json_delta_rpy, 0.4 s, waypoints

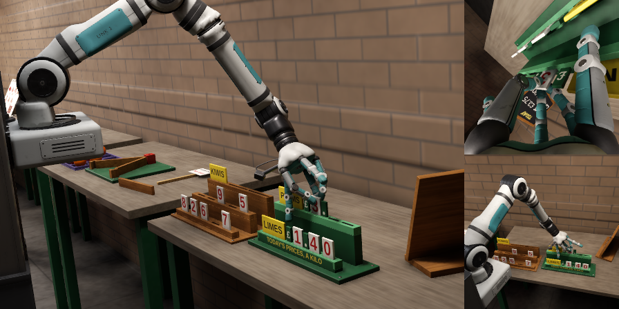R 640 -229 141, 14 -61 -78, 98 21 1, 2, tips 0 -9 146, 94 -31 144, 6 7 147, -6 7 146, -100 -33 140. Base. Camera -36 -1618 585, 32 93 -20, 94 -34 -9

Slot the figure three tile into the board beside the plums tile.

{"arm": {"position": {"x": -0.2, "y": 0.1, "z": -0.3}, "grip": 0.00, "thumb": {"thumb_x": 0.0, "thumb_y": -0.9, "thumb_z": 0.0}, "index": {"index_x": 1.0, "index_y": 0.0, "index_z": 0.0}, "middle": {"middle_x": 0.1, "middle_y": 0.2, "middle_z": 0.2}, "ring": {"ring_x": 0.0, "ring_y": 0.2, "ring_z": 0.1}, "little": {"little_x": 0.1, "little_y": -0.1, "little_z": 0.1}}, "base": {"forward": -0.1, "left": -0.2, "turn_left": 0.0}}
